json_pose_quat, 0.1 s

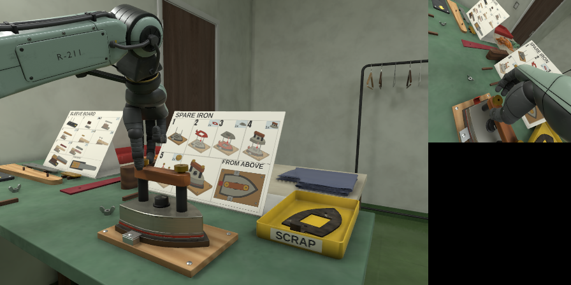R 617 -56 1005, 1 0 -100, 86 50 0, 45, tips 19 24 149, 31 88 150, 8 89 150, -13 48 79. Base. Camera 165 -450 1108, 89 44 -12, 44 -90 0
{"arm": {"position": [0.617, -0.056, 1.005], "rotation": [0.002, 0.498, 0.867, 0.002], "gripper": 0.045, "thumb": [0.019, 0.024, 0.149], "index": [0.031, 0.088, 0.150], "middle": [0.008, 0.089, 0.150], "ring": [-0.013, 0.048, 0.079]}, "base": [0.000, 0.000, 0.000]}

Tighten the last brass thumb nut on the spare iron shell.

{"arm": {"position": [0.617, -0.055, 1.006], "rotation": [0.001, 0.466, 0.885, -0.001], "gripper": 0.043, "thumb": [0.020, 0.026, 0.149], "index": [0.031, 0.086, 0.150], "middle": [0.008, 0.087, 0.150]}}
